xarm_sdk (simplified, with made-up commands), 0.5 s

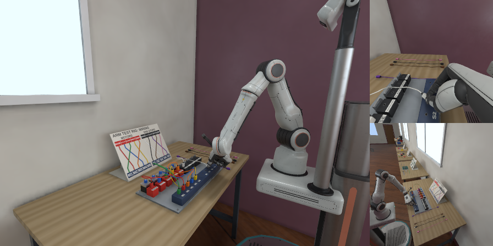R 476 74 77, 55 -15 -82, -21 -98 4, 0, tips 21 59 175, 24 73 177, 9 62 99, -14 58 88, -31 57 80. Base. Camera 69 1027 533, 52 -83 -19, -85 -53 2
arm.set_servo_cartesian([476.0, 73.9, 77.4, 177.2, -34.8, -10.4])
arm.set_gripper_position(0)
arm.move_thumb(21.3, 59.1, 175.5)
arm.move_index(23.7, 72.9, 177.1)
arm.move_middle(9.0, 62.1, 99.3)
arm.move_ring(-14.1, 57.6, 88.4)
arm.move_little(-30.6, 56.6, 80.0)
base.move(0.0, 0.0, 0.0)

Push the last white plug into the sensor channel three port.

arm.set_servo_cartesian([472.3, 73.4, 114.0, 177.2, -34.7, -10.4])
arm.set_gripper_position(97)
arm.move_thumb(21.0, 39.2, 176.8)
arm.move_index(21.2, 93.5, 178.3)
arm.move_middle(9.0, 62.1, 103.5)
arm.move_ring(-14.0, 57.6, 92.6)
arm.move_little(-30.3, 56.5, 83.0)
base.move(0.0, -0.1, 0.0)
